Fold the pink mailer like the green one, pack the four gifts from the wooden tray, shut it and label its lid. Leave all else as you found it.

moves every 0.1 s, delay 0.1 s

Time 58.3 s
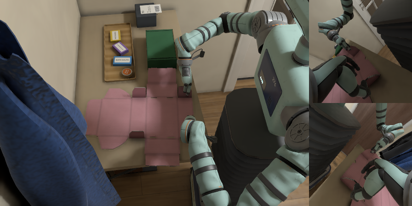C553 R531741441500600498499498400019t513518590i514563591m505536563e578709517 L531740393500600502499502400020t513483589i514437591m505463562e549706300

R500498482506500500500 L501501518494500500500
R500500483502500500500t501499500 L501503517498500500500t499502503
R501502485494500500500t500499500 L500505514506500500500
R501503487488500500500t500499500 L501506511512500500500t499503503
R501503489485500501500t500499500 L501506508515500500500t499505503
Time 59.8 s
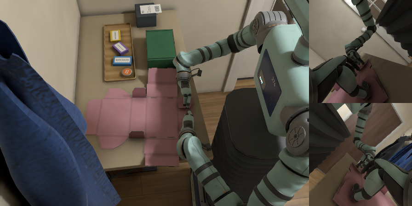C553 R531750427500587451499451413021t514516591i514563591m505536563e592727503 L531750407501587549499549413022t514485590i514437591m505463562e567725304

R500480506506500500500 L501480494494500501500t502500500e489489493
R500479510511500500500t500499499 L501479490489500500500
R501484512514500500500 L501484487485500500500t501499500
R502489513516500500500 L501489486484500500500t499499500
R502494514516500502500 L500494485484500502500
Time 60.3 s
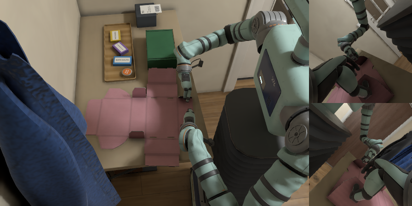C553 R531742434500596471499471404022t514515590i514563591m505536563e586717512 L531742401500596530499530404022t515485590i514437591m505463562e558715300

R502498516516501505500e495487510 L501498483484499506500t498500500
R503501516516501508500t499501501 L502500483485499508500
R503501515516501509500 L503502483484499509500
R502501513513500507500 L502501487487499507500
R501500506506500503500 L501500493494500504500
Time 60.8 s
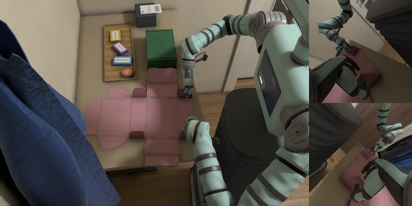C553 R531743443487599499499499400021t513516591i514563591m505536563e585711518 L531743391487599501499501400022t513485590i514437591m505463562e552708297

R501499501
hold
hold
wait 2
L502499500
hold
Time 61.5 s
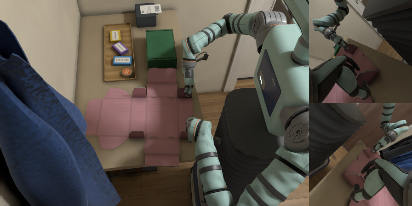C553 R531743444487599500499500400021t513516591i514563591m505536563e585710518 L531743391486599500499500400022t513485590i514437591m505463562e552708297

hold
Rt500502500i500498501 Lt500498500i500502500
Rt501505500i501495501 Lt501495500i501505500
Ri501495500
Ri501495500 Li501504500
Ri500495500 Lt500498500i500504500
Rt500502500i500495500 Lt500498500i500504500
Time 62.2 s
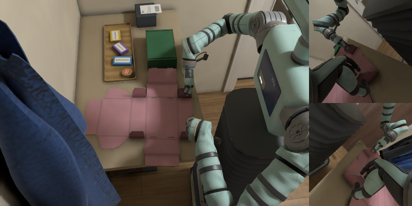C553 R531743444487599500499500400014t514520591i514558592m505536563e585710518 L531743391486599500499500400015t514480590i515442591m505463562e552708297

Rt500502500i500495500 Lt500498500i500504500
Rt501503500i501495500 Lt500497500i500504500
Rt501503500i501495500 Lt500497500i500504500
Rt501504500i501495500 Lt500497500i500504500
Ri500495500 Lt500497500i500504500
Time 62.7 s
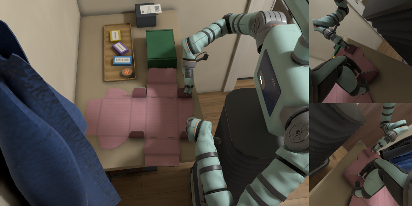C553 R531743444487599500499500400007t515524591i515550592m505536563e585710518 L531743391486599500499500400008t514476590i515448591m505463562e552708297

Rt500504500i501495500 Lt500497500i500504500
Ri501495500 Lt500497500i500504500
Rt500503499i501495499 Lt500497500i500505500
Rt500504499 Lt500497500i500505500
Rt500505500 Lt500496500i500505500
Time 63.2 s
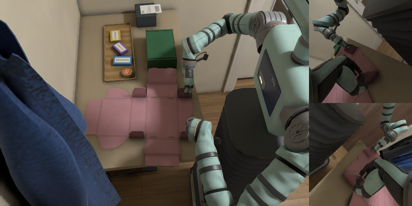C553 R531743444487599500499500400000t515529591i516543592m505536563e585710518 L531743391486599500499500400001t514472591i516454592m505463562e552708297

Rt500502499i500498499 Lt500496500i500503500
Rt500507496i501492495m500500498 Lt500496500i500502500
Rt502512491i503487490m500500497 Lt501498498i501503498
Rt502515490i503485488 Lt502492495i502509494m500500498
Rt502516491i503485488m500500497 Lt502487491i503514489m500500497
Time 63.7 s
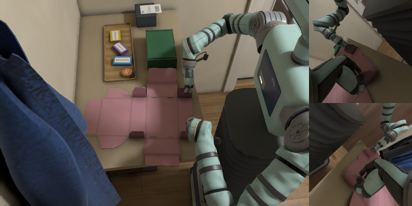C553 R531743444487599500499500400000t515531590i516542591m505536561e585710518 L531743391486599500499500400000t515469591i516456592m505463562e552708297

Rm500500497 Lt502485490i503515488
R501499499 L501498499t502484490i503515488m500500497
R500499493m500500497 L501498493m500500497
R500499486 L502499486499499500500t502484491
R500499482501499500500 L501499482m500500497
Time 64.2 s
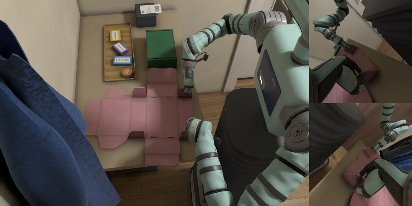C553 R531743442486599500499500400000t515531590i516542592m505537557e583712516 L531743389486599500499500400000t515469590i516457591m506463557e554707295

R500499482m500500498 L501498481500499500500
R500499482500499500500 L501498481
R500499483 L501499482500499500500m500500498e512496487
R499499483m500501498 L501499483
R500499483500499501500e490509486 L502499482
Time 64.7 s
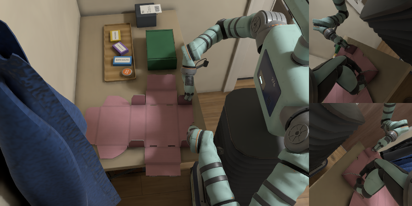C553 R530743432487599500500500400000t515531590i516542592m506537554e576715511 L531743379486599500501500400000t515468590i516457592m506463554e560704286

R500499483e491509486 L501499482499499500500m500499499
R500499483500499500500e490507487 L501498483
R500499489 L501499489
hold
hold
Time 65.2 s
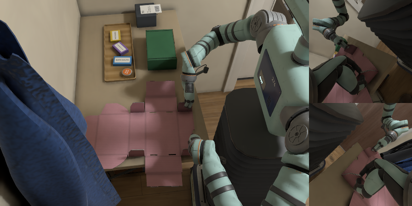C553 R530743424486599500502500400000t515531590i516542592m506538553e572718506 L531743371486599500502500400000t515468590i516457592m506462553e564700281

R501499501
hold
hold
hold
hold
L500498500
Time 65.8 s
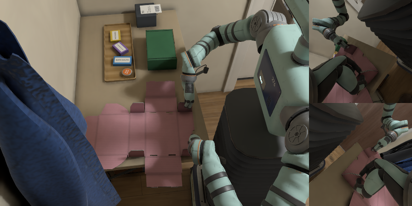C553 R530743424486599500502500400000t515531590i516542592m506538553e572718506 L531743371486599500502500400000t515468590i516457592m506462553e564700282

hold
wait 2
R501499500 Lt501491495i502510494
R502499499 Lt500499500i500501500
Lt500501500i500499500
R502499500500500501500 Lt500502500i500498500
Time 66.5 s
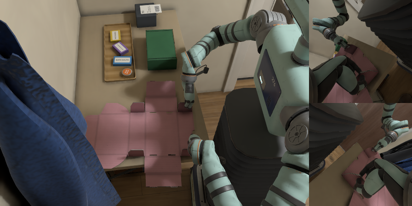C553 R530743424486599500502500400000t515531590i516542592m506538553e572718505 L531743371486599499502500400000t515469591i516456592m506462553e564700282

Lt500502500i500498500
L501497500t500503500i500497500
L501490500t500508500i499490499m500501503
L500482501501500499500t499511500i498486499m500500505
L495481504502500496500t499513500i498484500m500500505
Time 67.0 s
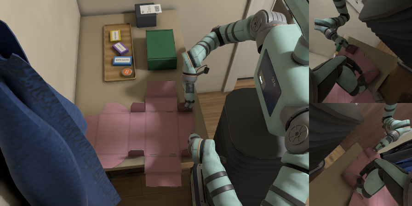C553 R530743424486599500502500400000t515531590i516542592m506538553e572718505 L531739372486599500502500400009t515476591i515447591m506463555e562698281

L490483507503500493500t499508500m500500505
L487484509504500491500m500500504
L485486510505499490500m500501504
L483491512505491490500
L481497513505482489500
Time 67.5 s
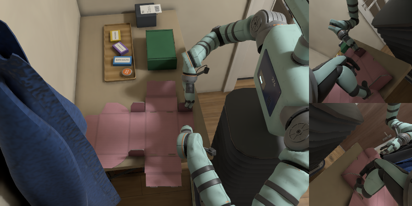C553 R530743424486599500502500400000t515531590i516542592m506538553e572718505 L523732377503600507508507401022t514484591i514436592m506464562e554694285

L481500513505478488500
L480500512504477488500
L480501512504478489500
L480501512505478489500
L481500513505477489500
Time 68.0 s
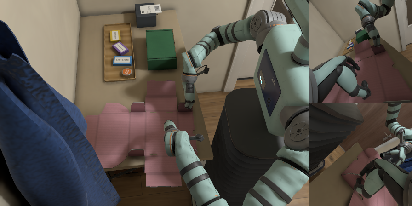C553 R530743424486599500502500400000t515531590i516542592m506538553e572718506 L512733384521595521550508414022t514484591i514436592m506464562e550697291

L482501513504477488500
L487507514504478488500e497514513
L494512516504478489500
L498514516504478489500
L499515516504478489500
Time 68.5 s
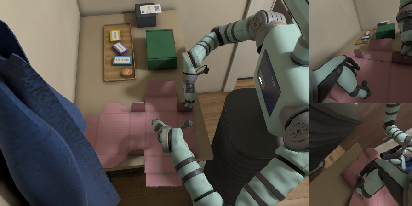C553 R530743424486599500502500400000t515531590i516542592m506538553e572718506 L506738393530587539582498443022t514484591i514436592m506464562e549704298

L498515517504477489500
L498515517505477488500
L499515516505478488500
L499516515504479489500
L499518511503485492500
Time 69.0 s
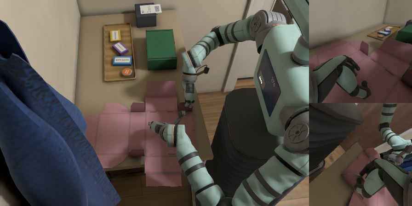C553 R530743424486599500502500400000t515531590i516542592m506538553e572718506 L505747403528576558596480480022t514484591i514436592m506464562e552716308

L500520506501492496500
L501518502
R500498499500500499500 L501513500
R496496498500500493500 L502508499i499500500
R491494498501500486500
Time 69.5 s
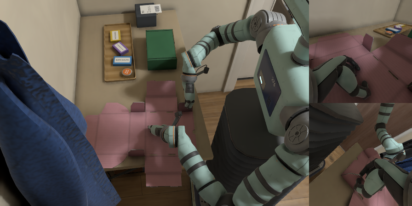C553 R530743424490600500502500400000t515531590i516542592m506538553e570717505 L504754404526575562597478487021t514484591i515438590m506464562e555720311

R488493499501500483500 Li498498502
R486494499500500484500
R484495499500501486500 Li497497503
R482497499500501488500
R481499499500500493500 L502505499500500498500i497497504
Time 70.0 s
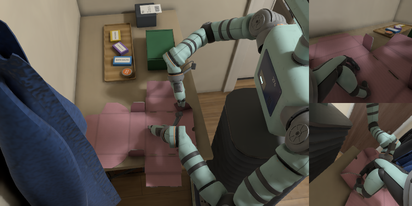C553 R524740423519598500501500400000t515531590i516542592m506538553e557710502 L504754405525575561597479487021t514484591i515438590m506464562e555720311

R481501500 L502506499i496497504
R481503500
R482505500 Li496496504
R483507500e495504490 Li496496504
R484508500e496505489
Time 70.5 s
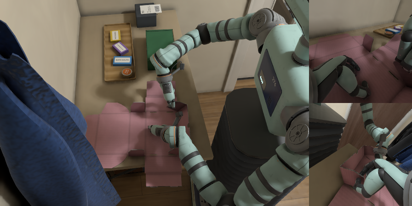C553 R514742423521598500502500400000t516531590i516542591m506538553e552710497 L504754405525575562597479487021t514484591i514439591m506464562e555720311

R484509500 Li495495504
R486510500 Li495494503
R491506499
hold
Li495493503
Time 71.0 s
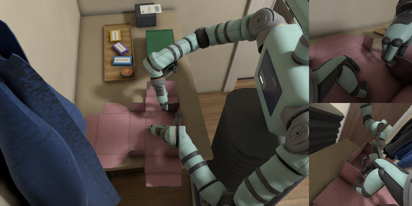C553 R509746423521598500502500400000t516531590i516542591m506538553e550711494 L504754405525575562597479487021t514484591i514438591m506464562e555720311

hold
hold
Li495493503
hold
Li495492503
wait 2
R499497500t501511494i503488492
R499495500t500503498i501496498
R499495499t500499500i500501500 Li495492503
R498494499t500499500i500502500
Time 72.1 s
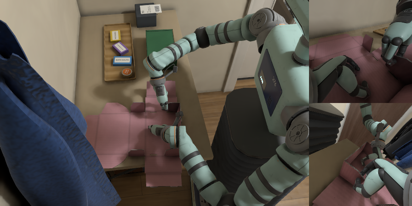C553 R509745423520598500502500400000t516530591i516542592m506538553e550710494 L504753405525575562597479487021t514484591i514437591m506464562e555720311

R495484500t499498500i499503500
R493475502500502500500t499497500i499503500
R495476510499511499500t499493501i499510500m500499504 Li495491503
R497483520497520499500t498489501i498514500m500499506
R498486526496525500500t498487501i498517500m500500506
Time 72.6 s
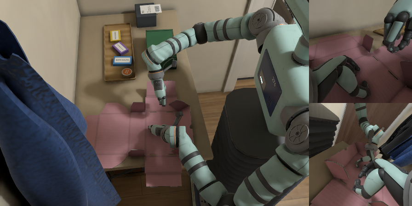C553 R506736426521598497490499401005t515525591i515549592m506537555e551706501 L504754405525575562597479486021t514484591i514438591m506464562e555720311

R498487527496526500500t498491499m500500505 L502508499499499497500
R498488527496526499500t499496499m500500504e529501524 L502507499499495497500
R497491526496526499500 L502508500499491497500i495490503
R496498525496526500500 L502508501500490498500
R495505525496526500500 L502508501500489498500
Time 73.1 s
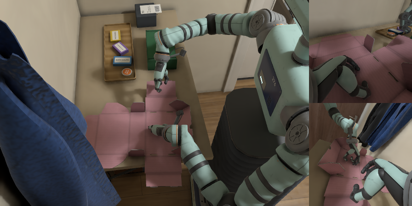C553 R505730441515597480443492418022t513515591i514563592m506537562e567706514 L504753405519575564598479495021t514484591i514437591m506464562e558723313

R495508526496526499500m500500501 L502508501499489497500
R494509526496526499500 L502508501499489497500
R494509526496526500500e529510504 L502508501500489497500
R495510524496525499500e527512500 L501508500500489497500
R497516516496522497500 L501508500500489497500
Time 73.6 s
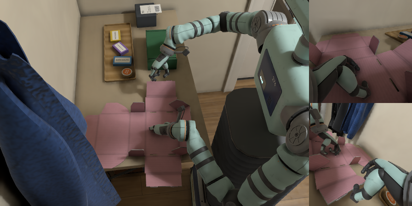C553 R501735455503594467411487456022t513515591i513563592m506537563e583710518 L504753406505575566597479516022t514484591i513437591m506464562e563729318

R498523507495519494500 L501508500500489497500
R499526502495518493500
R499525501494516493500 L501508499
R500524497492512494500
R500521492491508496500
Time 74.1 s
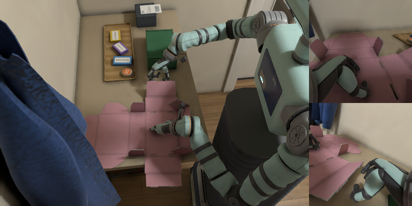C553 R501748459500590456401496490022t513515591i513563592m506537563e590718512 L504753407498575566594479527022t514484591i514436592m506464562e565731322

R500514485487505498500
R500507479483502499500
R500503475484500500500 Li495492503
R499500474487500500500e501513485
R499496475490500500500e500512485
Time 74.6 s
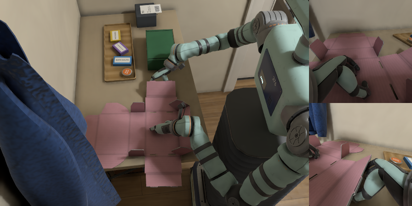C553 R501753448500575434400497497022t513515591i513563592m506537563e592725505 L504753407498575566594479527022t514484591i513436591m506464562e565731322

R500493476494499501500
R500487478499498501500
R500482480503497502500 Li495493503
R500480480506496504500
R499479482508493507500
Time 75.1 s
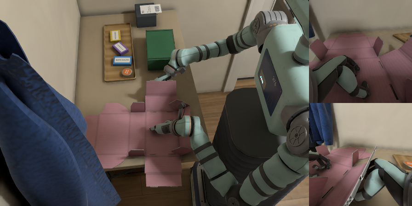C553 R501747437500572430400495494022t513515591i513564592m506537563e588728501 L504753407498575566594479527022t514485591i513436591m506464562e565731322

R496474499510487510500
R494470517511483513500
R491470519512481513500e481472525
R488472513512480512500e476474516
R486474506512479512500e472476510
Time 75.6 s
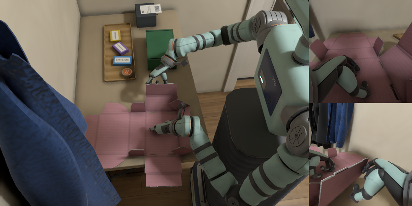C553 R498733441501585447409478464022t513515591i513563592m506537563e578716511 L504753407498575566594479527022t514485591i513437591m506464562e565731322

R484476501512478511500e469478504
R483480496512478510500i500499499
R483484492512479509500
R482492486512478508500
R480497482512477507500i500500501
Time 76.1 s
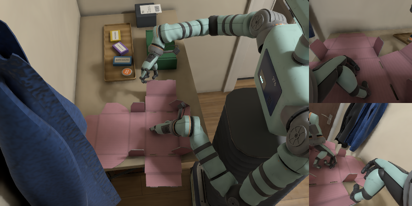C553 R489724440501595468438475426021t513515591i514563591m506537563e559705508 L504753407498575566594479527022t514485591i513437592m506464562e565731322

R480498480512477506500i500501501
R481500480512478505500
R482510481510478499500
R484520482509478492500
R484525482508478489500
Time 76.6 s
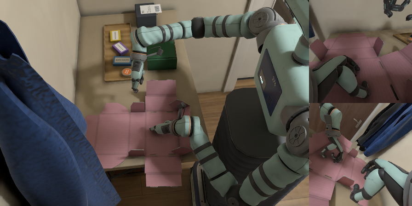C553 R479727431507599489478491403022t513515591i514563592m506537563e538698490 L504753407498575566594479527022t514485591i513437592m506464562e565731322

R486525483507480489500
R494522489505488494500
R502519496
R505518498 Li495492502
R504515496500501500500
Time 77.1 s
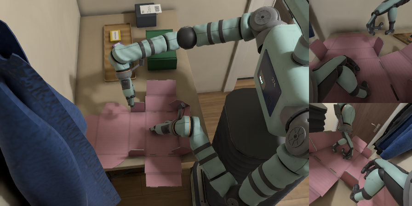C553 R476740425520598501501500400022t513515591i514563592m506537563e531696474 L503753407498575566594479527021t514485591i514437592m506464562e565731322

R501508496
hold
hold
hold
R501499500t500503500i500497500
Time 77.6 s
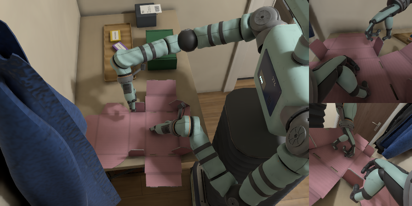C553 R476743424520598500501500400022t513515591i514563592m506537563e531697473 L504754407498575566594479527022t513484591i514437591m506464562e565731322

Rt501505500i501495500 Li495493503
hold
Rt501504500i501495500
Ri500495500
Ri500495500
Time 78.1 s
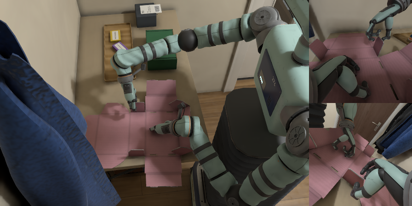C553 R476743424520598500501500400013t514521591i515557592m506537563e531697474 L504754407498575566594479527022t513484591i514437591m506464562e565731322

Rt500502500i500495500 Li495493504
Rt500503500i501495500
Rt500503500i501495500
Rt500504500i500495500
Ri500495500
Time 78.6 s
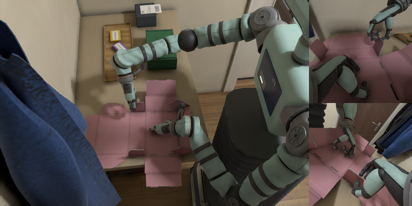C553 R476743424520598500501500400006t514524591i515550592m506537563e531697474 L503753407498575566594479527021t513484591i513437592m506464562e565731322

Rt500504500i500495500
Ri501495499 Li495492503
Rt500503499i501495499
Rt500504499
Rt500505500
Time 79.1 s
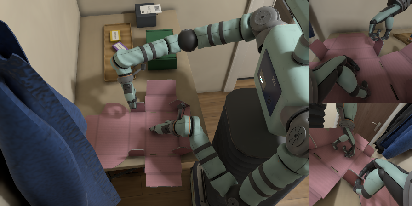C553 R476743424520598500501500400000t514529591i516543591m506537563e531697474 L503753407498575566594479527021t513484591i513437592m506464562e565731322

Rt500500499i499500500
Rt501505497i501494497m500500499
Rt502511493i503489492m500500497
Rt502516490i503485488
R501499499500500501500t502515491i503486489m500500497
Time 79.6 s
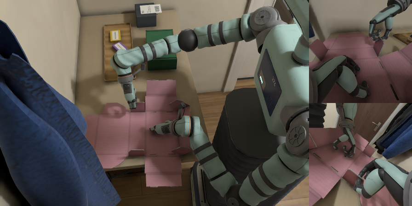C553 R476743424520598500501500400000t515530590i516542591m506537560e531697474 L504753407498575566594479527021t513484591i514437592m506464562e565731322

R503497498500500507500t502516491i503485489m500500497
R507495497500499513500i503485488
R510494497500499516500m500500497
R511495498500500517500
R511496499500500517500
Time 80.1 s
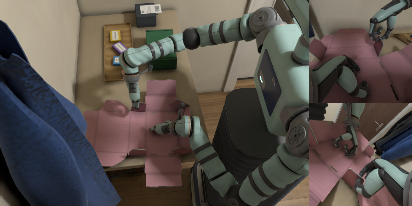C553 R479741423497600500501500400000t515531590i516542592m506537556e538703484 L503753407498575566594479527021t513484591i514437592m506464562e565731322

R512497499500500517500m500500498 Li494491503
R514498500500500516500
R515499500500499515500 Li494491502
R517501500500499512500m500501498
R518503500500500508500
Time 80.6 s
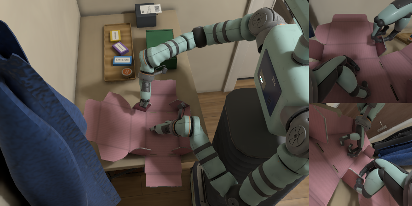C553 R485739423468595500501500400000t514531590i516542592m506537554e549709494 L504753407498575566594479527021t513484591i513437591m506464562e565731322

R518506499500500504500e517513506
R517508500500500502500
R516510500
R516511500 L501504497
R515513500500500500500 L501486492
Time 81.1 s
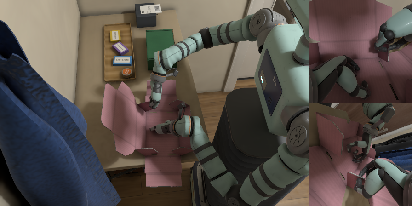C553 R494742423464593500501500400000t514531590i516542591m506538553e557714497 L504753407498575566594479527022t513484591i513436592m506464562e565731322

R513513500500500501500 L501466485501500498500
R508509500 L503454479503500501500i499503499
L506454473505499503500i501507498e500492477
L508458468507499504500i501508498
L509462466508500505500i501505498
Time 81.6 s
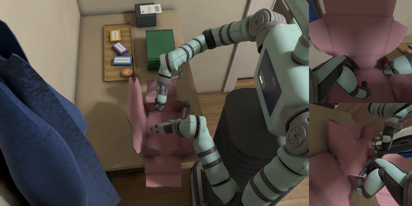C553 R497745423462593499501500400000t514531590i516542591m506538553e560716498 L506732394495570571594480527023t514485591i513434593m506464562e566728312

L508471468511500505500
L505482472515499504500
L502495477520500504500
L499506481523500503500
L498510482525500503500
